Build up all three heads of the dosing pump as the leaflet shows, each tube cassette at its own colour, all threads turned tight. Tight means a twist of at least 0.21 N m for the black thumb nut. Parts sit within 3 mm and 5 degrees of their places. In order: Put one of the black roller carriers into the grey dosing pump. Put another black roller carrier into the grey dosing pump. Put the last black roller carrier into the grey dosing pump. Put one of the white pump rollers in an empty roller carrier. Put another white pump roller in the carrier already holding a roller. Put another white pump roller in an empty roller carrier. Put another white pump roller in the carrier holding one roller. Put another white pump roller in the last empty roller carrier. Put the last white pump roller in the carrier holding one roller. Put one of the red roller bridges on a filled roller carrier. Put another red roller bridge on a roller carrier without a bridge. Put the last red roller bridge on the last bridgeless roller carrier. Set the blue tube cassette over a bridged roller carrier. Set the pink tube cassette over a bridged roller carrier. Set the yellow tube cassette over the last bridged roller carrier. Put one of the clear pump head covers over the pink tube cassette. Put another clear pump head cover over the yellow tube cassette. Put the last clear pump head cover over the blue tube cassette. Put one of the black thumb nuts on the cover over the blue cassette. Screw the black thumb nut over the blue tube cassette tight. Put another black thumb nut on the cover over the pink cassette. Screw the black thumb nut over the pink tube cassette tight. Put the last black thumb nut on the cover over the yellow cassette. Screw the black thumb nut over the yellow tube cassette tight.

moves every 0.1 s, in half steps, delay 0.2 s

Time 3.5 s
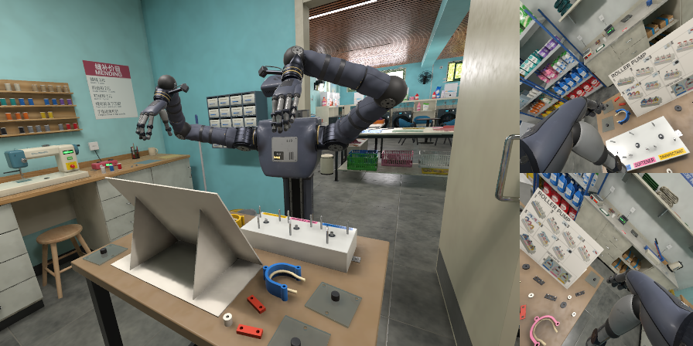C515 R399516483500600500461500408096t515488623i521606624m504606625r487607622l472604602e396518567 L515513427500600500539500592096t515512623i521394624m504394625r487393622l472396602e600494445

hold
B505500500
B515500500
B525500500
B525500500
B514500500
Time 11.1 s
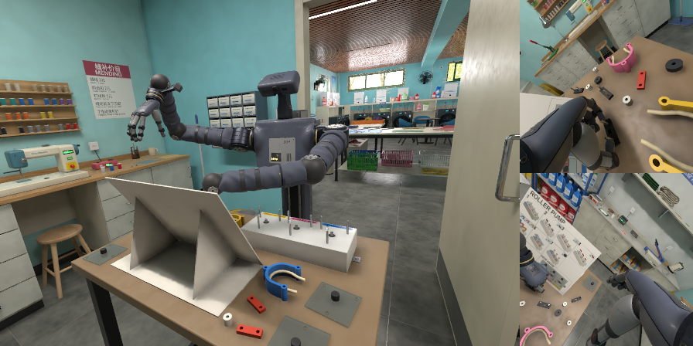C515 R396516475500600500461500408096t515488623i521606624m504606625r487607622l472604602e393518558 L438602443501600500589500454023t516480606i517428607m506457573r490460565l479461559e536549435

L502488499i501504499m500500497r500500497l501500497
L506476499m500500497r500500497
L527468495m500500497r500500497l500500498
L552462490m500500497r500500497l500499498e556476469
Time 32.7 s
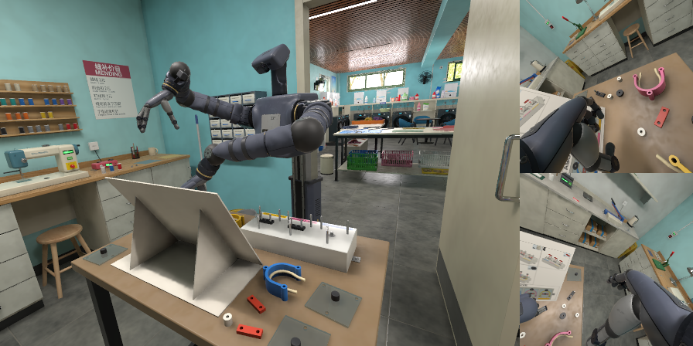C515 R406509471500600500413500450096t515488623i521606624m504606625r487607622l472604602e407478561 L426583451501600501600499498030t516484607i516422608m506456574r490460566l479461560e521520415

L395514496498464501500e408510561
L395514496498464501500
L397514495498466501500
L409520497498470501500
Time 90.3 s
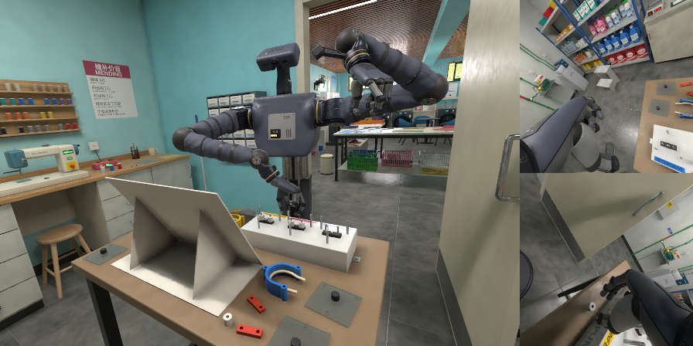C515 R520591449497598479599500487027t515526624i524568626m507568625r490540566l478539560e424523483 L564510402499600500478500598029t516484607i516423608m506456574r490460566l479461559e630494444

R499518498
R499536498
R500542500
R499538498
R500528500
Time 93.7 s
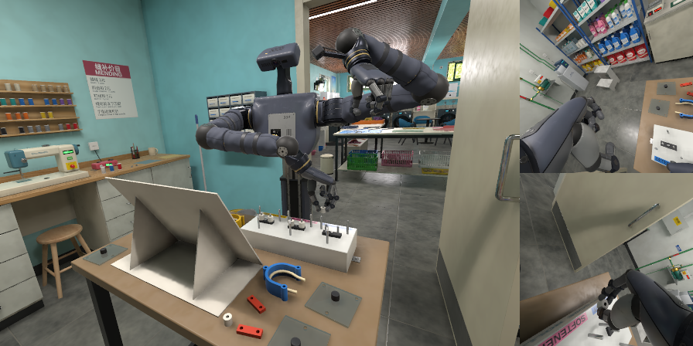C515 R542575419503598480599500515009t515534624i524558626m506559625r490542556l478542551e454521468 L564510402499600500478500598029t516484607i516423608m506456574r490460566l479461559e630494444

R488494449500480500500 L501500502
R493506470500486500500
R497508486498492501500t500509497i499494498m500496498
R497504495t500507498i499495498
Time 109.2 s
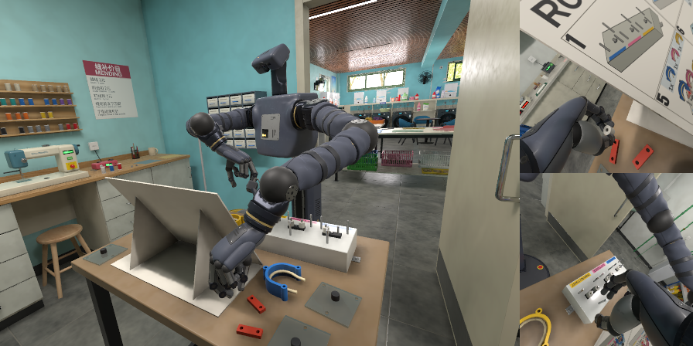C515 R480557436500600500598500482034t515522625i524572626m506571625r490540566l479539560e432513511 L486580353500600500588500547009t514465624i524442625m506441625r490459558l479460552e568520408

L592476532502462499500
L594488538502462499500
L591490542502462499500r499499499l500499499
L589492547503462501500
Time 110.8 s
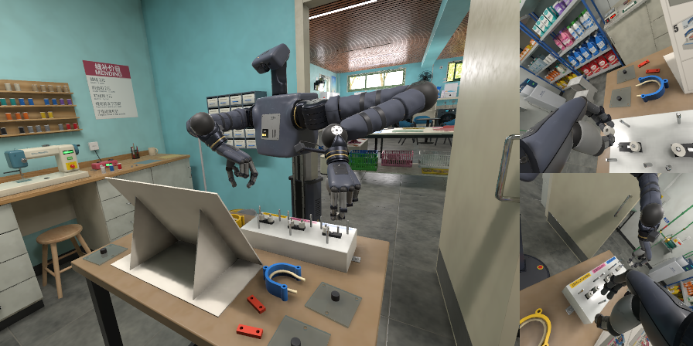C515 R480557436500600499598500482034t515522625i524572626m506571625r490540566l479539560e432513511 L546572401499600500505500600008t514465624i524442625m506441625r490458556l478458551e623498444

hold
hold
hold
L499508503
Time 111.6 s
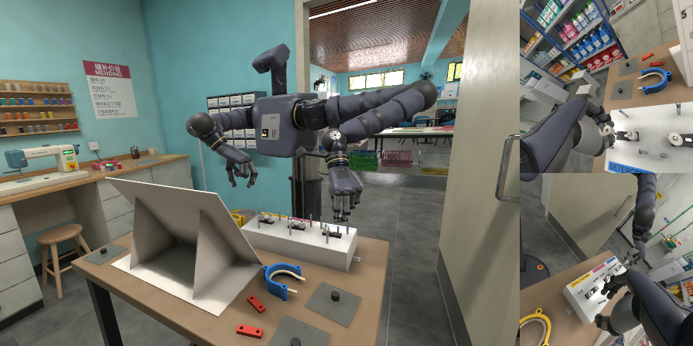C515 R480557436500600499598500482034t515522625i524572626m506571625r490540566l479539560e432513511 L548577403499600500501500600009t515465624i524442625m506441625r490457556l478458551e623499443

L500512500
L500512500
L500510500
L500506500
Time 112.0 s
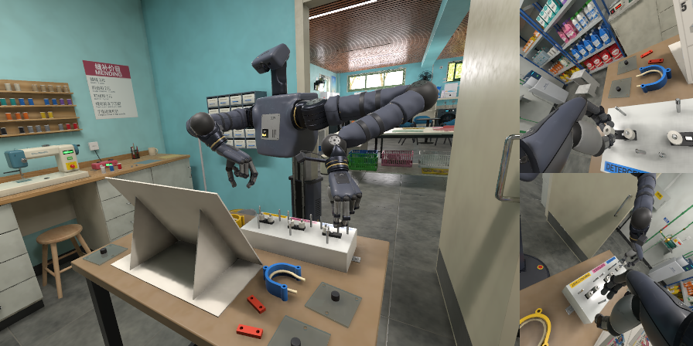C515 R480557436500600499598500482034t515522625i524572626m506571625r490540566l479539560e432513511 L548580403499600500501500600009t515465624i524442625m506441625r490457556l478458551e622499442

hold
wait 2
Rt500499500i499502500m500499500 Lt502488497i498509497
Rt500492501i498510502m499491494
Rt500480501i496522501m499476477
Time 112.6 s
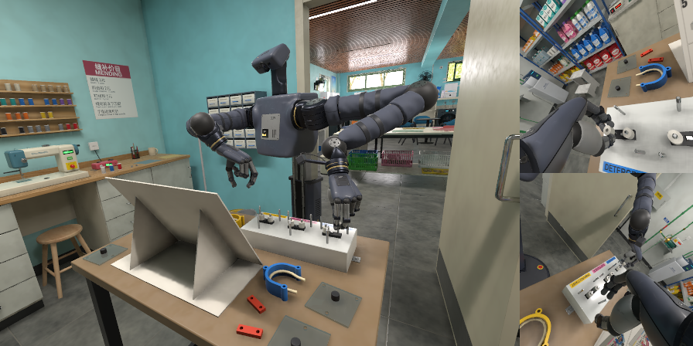C515 R480557436500600499598500482035t515522625i524572626m506571625r490540566l479539560e432513511 L548580403499600500501500600009t515465624i524442625m506441625r490457556l478458551e621499442

Rt500471499i495525499m499475462
Rt501474497i495524496m500484462
Rm500495476
Ri497507498m501500487
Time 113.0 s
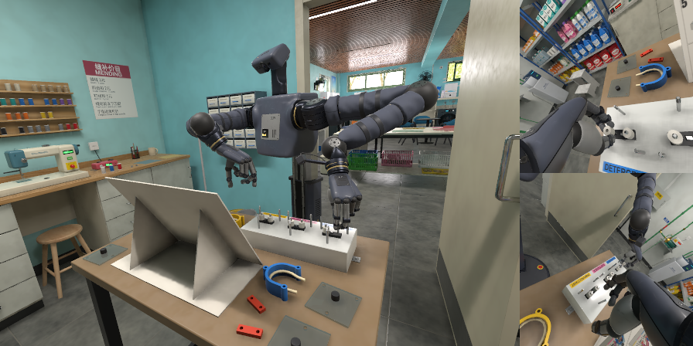C515 R480557436500600499598500482056t515499625i519595626m505546595r490540566l479539560e432513511 L548580403499600500501500600009t514466625i524443625m506441625r490457556l478458551e621499442

Rt500497500m501499493
hold
hold
L499510503
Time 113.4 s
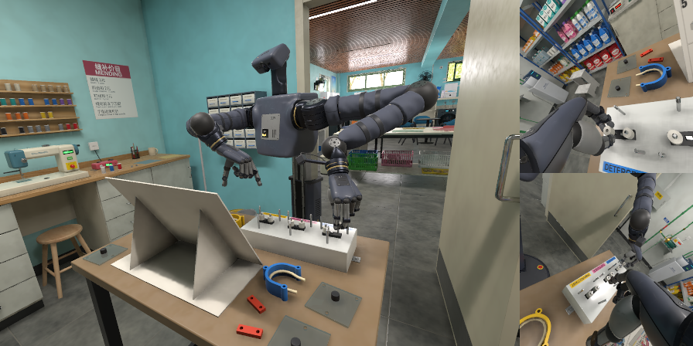C515 R480557436500600499598500482072t515488623i516606624m506544575r490540566l479539560e432513511 L548580403499600500501500600009t514466625i524443625m506441625r490457556l478458551e621499442

L499520503
L500522500
L502516499
L500510500
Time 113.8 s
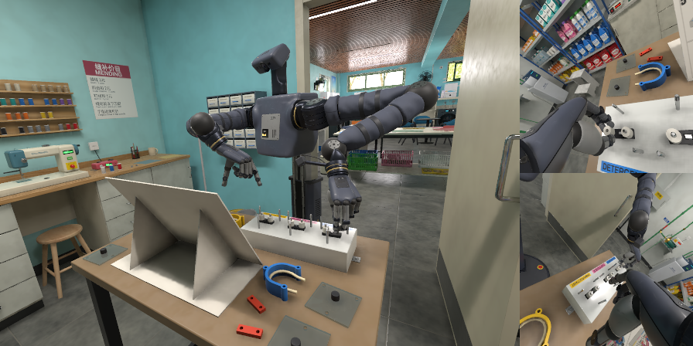C515 R480557436500600499598500482072t515488623i516606624m506543575r490540566l479539560e432513511 L548583403499600501501499600009t514466625i524443625m506441625r490457556l478458551e620500440

L500508500t503491498i499506498m501503499
Lt501497499i500502499m500501499
Lt500501500i500499500m500499500
Lt500502500i500498500m499498500
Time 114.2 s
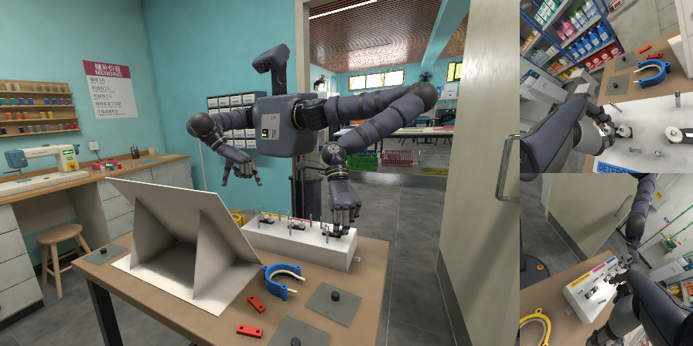C515 R480557436500600499598500482072t515488623i516606624m506543575r490540566l479539560e432513511 L548585403499600500501500600010t514467625i524442625m506441625r490457556l478458551e620500439

Lt500503500i500496500m500496500
Lt500504500i500496500m500495500
Lt501506500i499493500m500492501r500502504l500502504
Lt501504499m501496500r500501503l500501503
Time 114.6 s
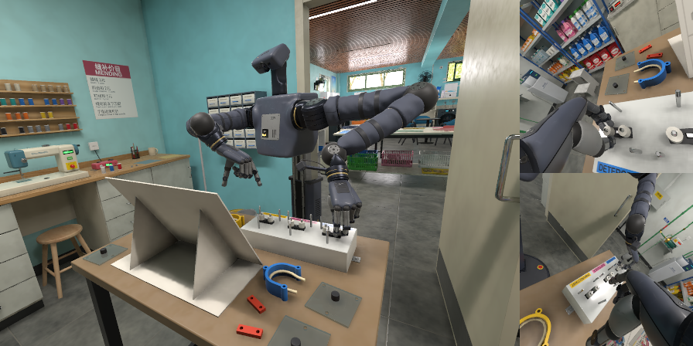C515 R480557436500600500598500482072t515488623i516606624m506543575r490540566l479539560e432513511 L548585403499600501501499600016t514470625i524439625m506437625r490457556l478458551e620500439

Lr500502507l501502506
Lt501500500i500499500r500501504l500500503
R499500503t500509502i500490502 Ll500500503
R490498510500506500500t500516501i499483499 L498496501r500500502l500500502
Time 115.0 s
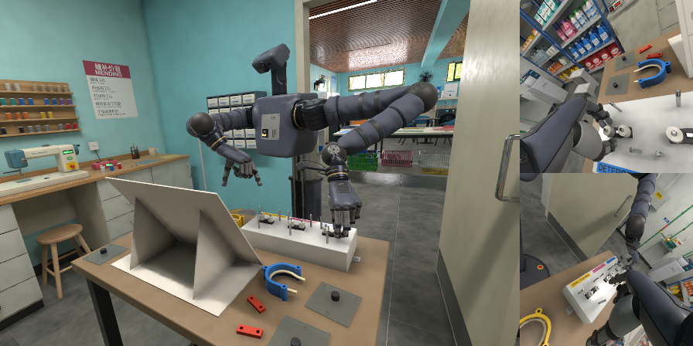C515 R480557436500600499598500482072t515488623i516606624m506543575r490540566l479539560e432513511 L548585403499600500501500600025t515473624i523434625m506434625r490460562l478460556e620500439

R479498520500514500500t500515499i500484497 L499492503r500500502
R465508535500522500500t500511495i500487490 L499480503m500500501r500500502
R452522546500528500500t500507493i500494492 L496464502500504500500r500500502l501500501
R446534555500532500500t500504494e435514577 L488444500500510500500r500500502
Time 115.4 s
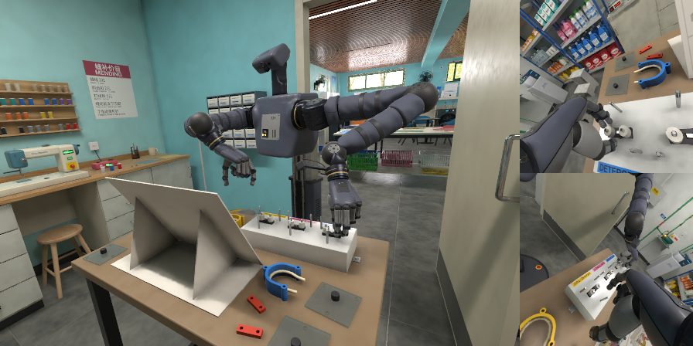C515 R474558441499600500596501471043t515506621i515584618m506543575r490540566l479539560e425513517 L548583403499600501502499600024t515473625i523434625m507433625r490460564l478460558e620499440

R443540558500536500500t500503494e436510583 L480430497500514500500e513494520
R443542558499536498500t500503499i500497499m500500499r500500499e442508586 L473416496500518500500l500501501e510502518
R442542557499536498500t498501498i500500499r500499500 L466406496500522500500e509506513
R442540557500536500500t500500499r500499500 L463400495500524500500
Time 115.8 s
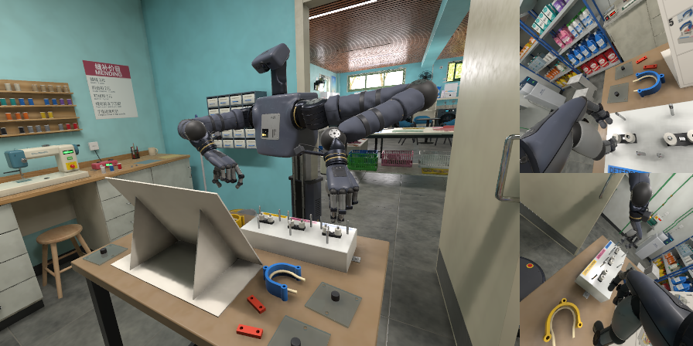C515 R462566453500600499585500447037t515510616i515582615m506543574r490540566l479539560e412515534 L543566402499600500513500599024t515473625i523434625m507433626r490460566l479461559e623498444

R442542557502536499500t500500498i500502500r500500501 L463400495500524500500
R444544556502536499500m500500501r500501500 L463400495500522500500
R446548555500536500500 L462402493500522500500
R446550552500536500500e484508575 L462402493500524500500
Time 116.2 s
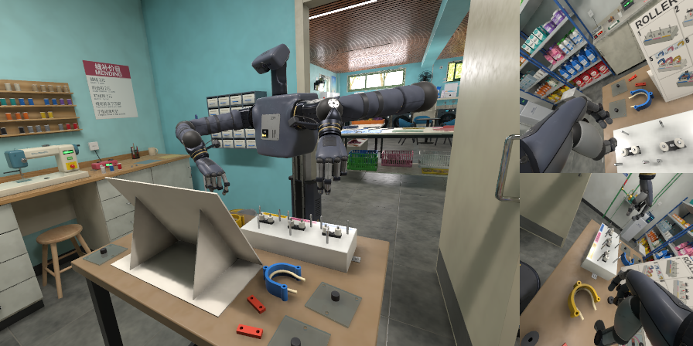C515 R450576465500600500567500426038t515511614i515583615m506543574r490540566l479539560e404518552 L535545401500600500530500595024t515473625i523434625m507433626r490460566l478461560e623500443

R450554550500536500500e489506568 L463402495500524500500
R457556542501534502500 L463402495500522500500
R468556533501530502500 L463404495500522500500
R479546520500522500500 L465414494502520499500
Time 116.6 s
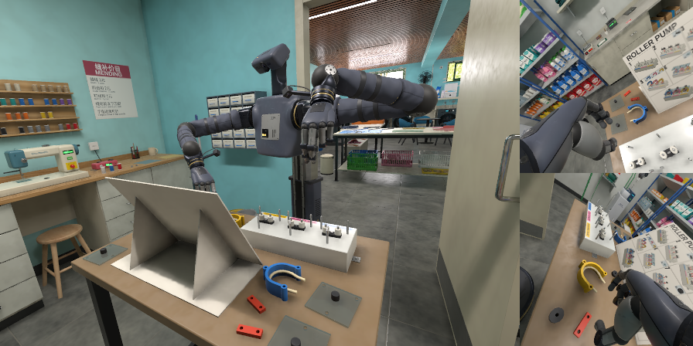C515 R441586474499600500548500412038t515511614i515583615m506543575r490541566l479539560e402520567 L528526400500600500544500590024t515473625i523434625m507433626r490460566l478461560e616502434

R490536510500516500500 L470430496502516499500
R496518502 L477454496500512500500
L485472497500508500500
L493488499
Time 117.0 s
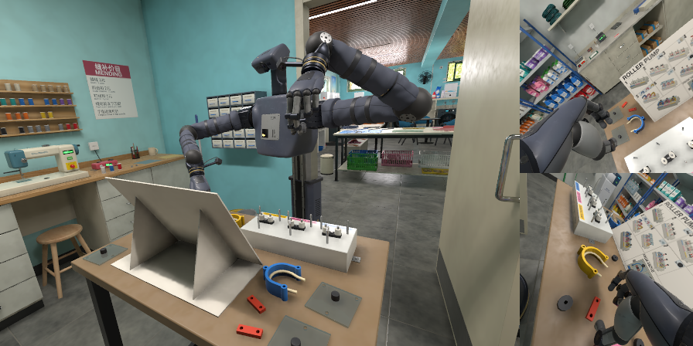C515 R438594477500600500537500407038t515511614i515583615m506543575r490541566l479539560e402524571 L521510399500600501556499583024t515473625i523434625m507433626r490460566l478461560e604504423

hold
hold
R499524498
R499546498
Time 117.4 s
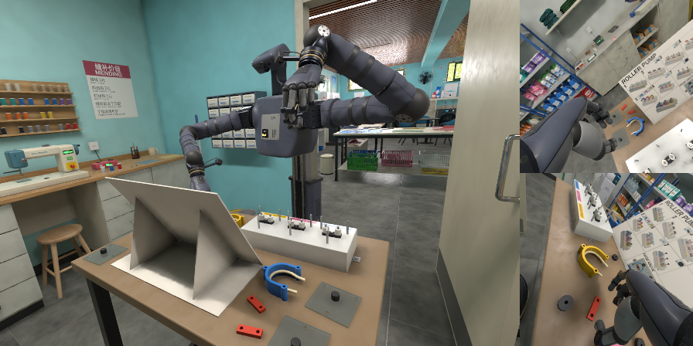C515 R438594477499600500537500407038t515511614i515583615m506543575r490541566l479539560e402524571 L521509399500600501557499582024t515473625i523434625m507433626r490460566l478461560e602505422

R499550498500502500500
R500540500
R500528500
R500516500
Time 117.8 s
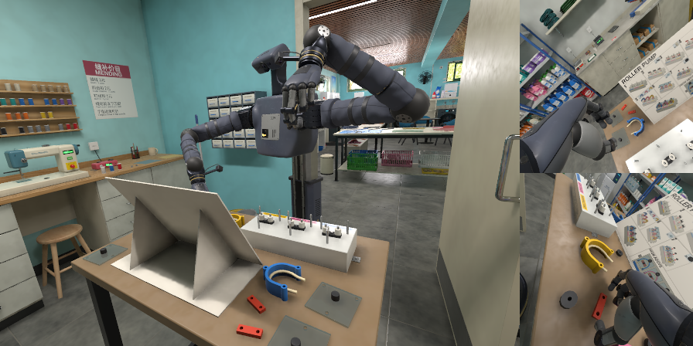C515 R438603477499600500536500407038t515511614i515583615m506543575r490541566l479539560e403529570 L521510399500600501556499583024t515473625i523434625m507433626r490460566l478461560e602505422

R500512500
R500510500t500503496i500496494
R500512500t502512493i502488493
R500514500i502488494
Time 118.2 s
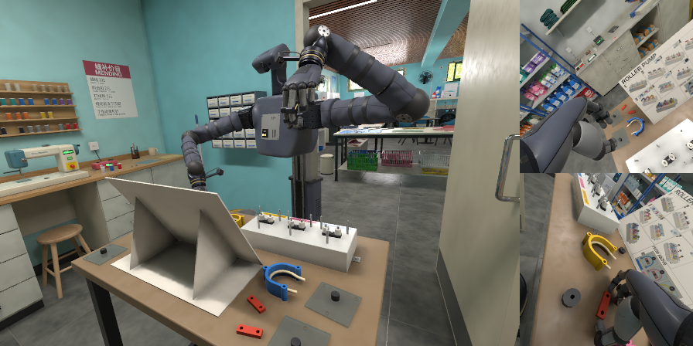C515 R438605477499600500536500407037t515511613i515582613m506543575r490541566l479539560e404530569 L521509399500600501556499583024t515473625i523434625m507433626r490460566l478461560e602504422

Rt502510496i502490498
Rt499498502i499500500m500500499
R501504502t498500503i499498500m500500497r500500498l500501498 L500498500
Rt499504502i500496499r500500497l501500497
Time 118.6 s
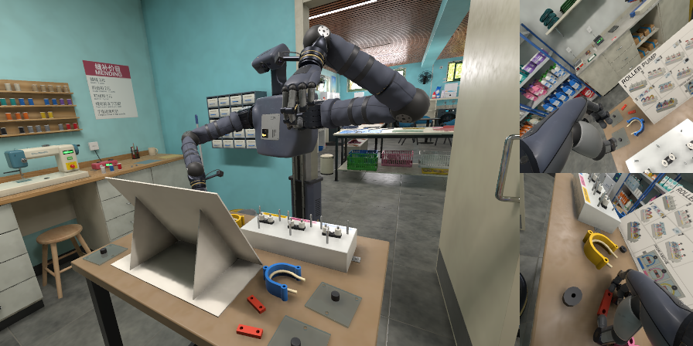C515 R438606477499600500536500407029t516516608i516577609m506543575r490541566l479539560e404531569 L521510399500600501556499583024t515473625i523434625m507433626r490460566l478461560e602505422

R498504501m500500497l501501497
R498494501t500505500i501494498m500500497r500500497l501501497
R502478499500498500500m500500497r500500497
R514460488499492498500m500500497l500500498e494472485
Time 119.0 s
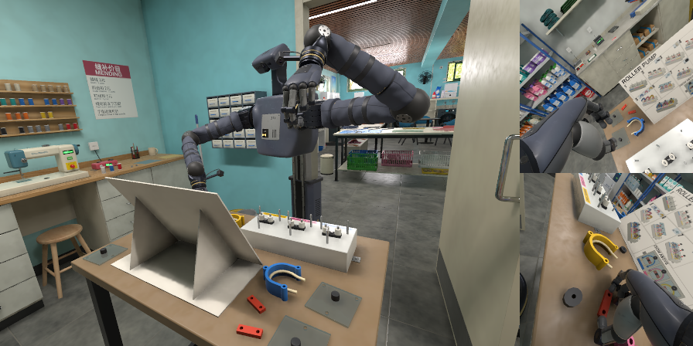C515 R438605477499600500536501407029t515516610i516577608m506543570r490541562l479540556e404531569 L521509399500600501556499583024t515473625i523434625m507433626r490460566l478461560e602505422

R532450476500484500500t501506497i501494498m500500497r500500497l500500498e496472468
R556448460500480500500m500500497l500500498e503478446
R573452446500476500500
R582458437500474500500m500500497r500501497l500501498
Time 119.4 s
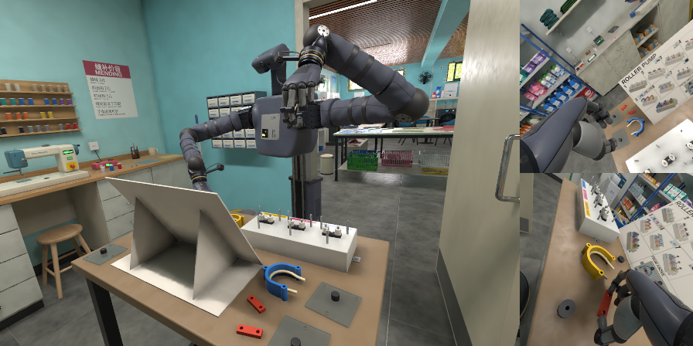C515 R446595470499600500547500412029t516516609i516576608m506543566r490540559l479540553e403526563 L521509399500600501556499583024t515473625i523434625m507433626r490460566l478461560e602504422

R585466435500474500500
R586468437500476500500
R586470437500476500500m500501499r499501499l500501499e540490406
R585470435500474500500e546492409
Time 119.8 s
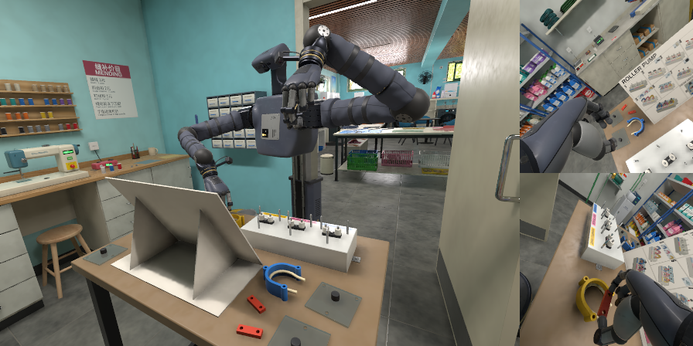C515 R465588457499600500563501422029t516516608i516576608m506543564r490541557l478541552e408524544 L521509399500600501556499583024t515473625i523434625m507433626r490460566l478461560e602504422

R587470434499474498500e552492412
R588470436499476498500e560496415
R585470438498476501500e567510422
R576472443498478501500e570522432
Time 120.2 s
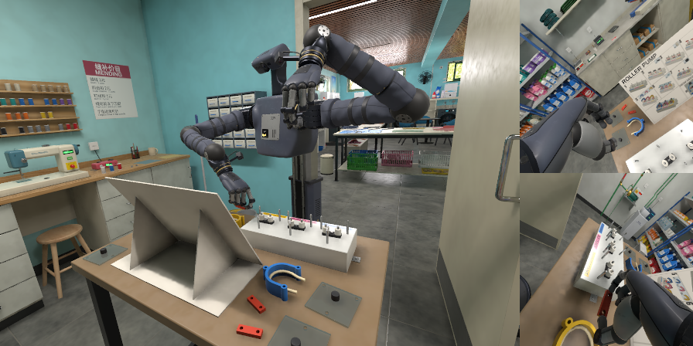C515 R483581442499600500577500436029t516516608i516576608m506544563r490542556l478542551e420523524 L521509399500600501556499583024t515473625i523434625m507433626r490460566l478461560e602505422

R565478453500480500500
R549484464499486498500
R532488476497490499500
R514494488
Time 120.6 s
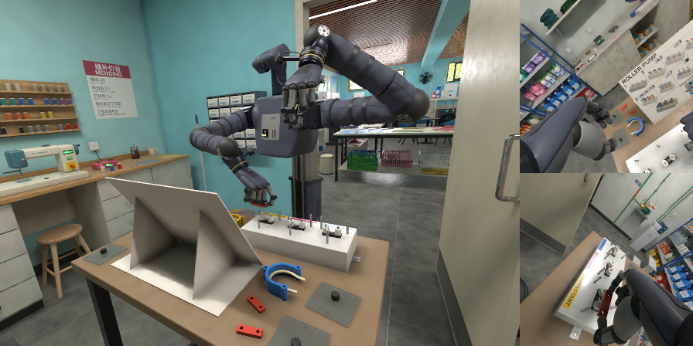C515 R496577433500600500584500446029t516516608i516576608m506544563r490542556l478542551e433525512 L521509399500600501556499583024t515473625i523434625m507433626r490460566l478461560e602505422

hold
hold
hold
R500510500500498500500
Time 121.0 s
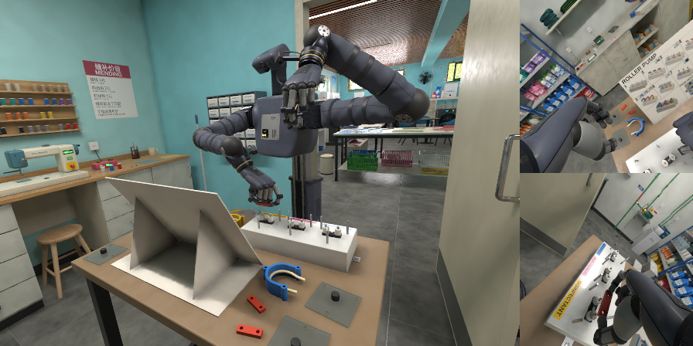C515 R497577432500600499585500447029t516516608i516576608m506544563r490542556l478542551e436525510 L521509399500600501556499583024t515473625i523434625m507433626r490460566l478461560e602505422

R501522497
R502524499
R500522500
R498518501
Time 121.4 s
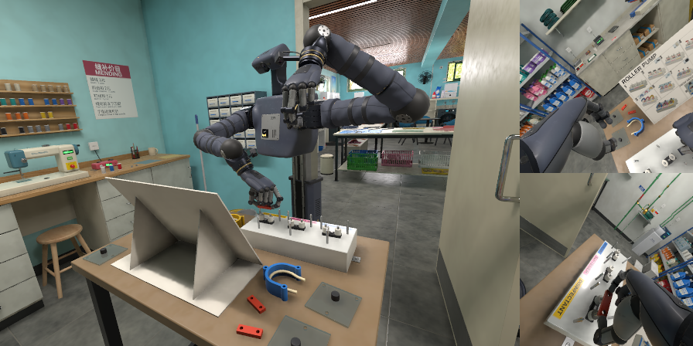C515 R498580431500600499586500448029t516516608i516576608m506544563r490542556l478542551e437527510 L521509399500600501556499583024t515473625i523434625m507433626r490460566l478461560e602505422

R498514501
R500512500
R500512500
hold
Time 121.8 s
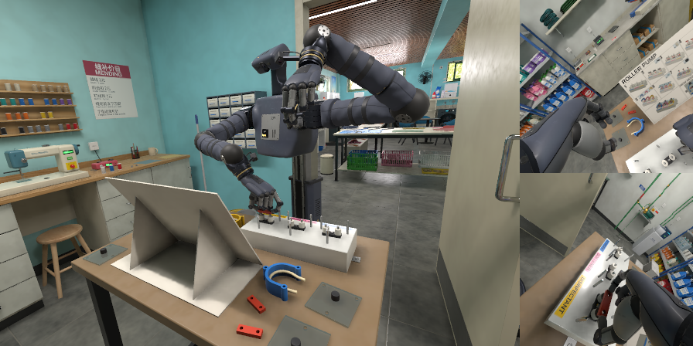C515 R497583431500600499586500448029t516516608i516576608m506544563r490542556l478542551e437529510 L521509399500600501556499583024t515473625i523434625m507433626r490460566l478461560e602505422

hold
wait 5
R499498503 Lt500501500i500498501m500501499
Lt499509501i499488502m499508494
Lt499523502i497475502m499521476
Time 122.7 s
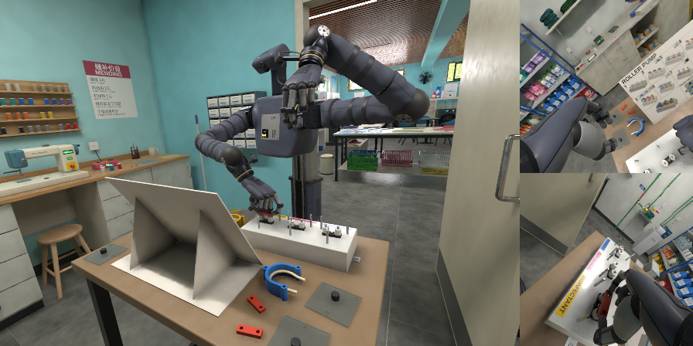C515 R497584431500600499586500448029t516516608i516576608m506544563r490542556l478542551e437530511 L521509399500600501556499583024t515473625i523434625m507433626r490460566l478461560e602505422

R500500500 Lt500533499i495470499m499522460
Lt501530497i495473496m501513459
Lt501519496i494484496m501502477
Lm500501491
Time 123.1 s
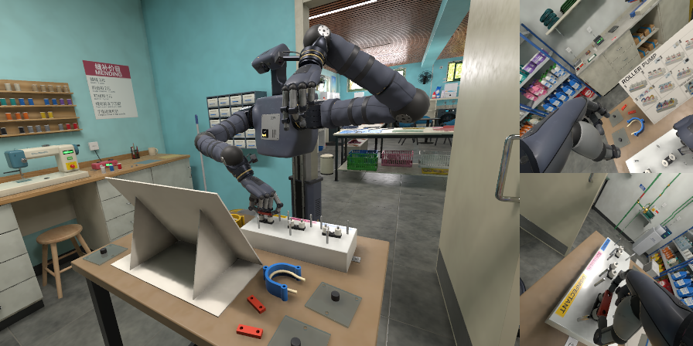C515 R497584432499600499586500448029t516516608i516576608m506544563r490542556l478542551e437530511 L521509399500600501556499583059t515504625i519402626m506457586r490460566l478461560e602505422

Lm500500495
Lm500500496
R500502500
R500504500500498500500
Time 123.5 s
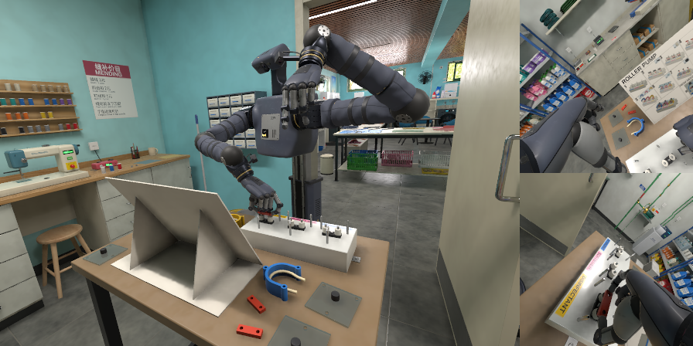C515 R497584432500600499586500448029t516516608i516576608m506544563r490542556l478542551e437530511 L521509399500600501556499583072t515512623i515394624m506457576r490460566l478461560e602505422

R501504502
R501504502
R498502501t500503499i501497499
R498498501t501500500i500499500
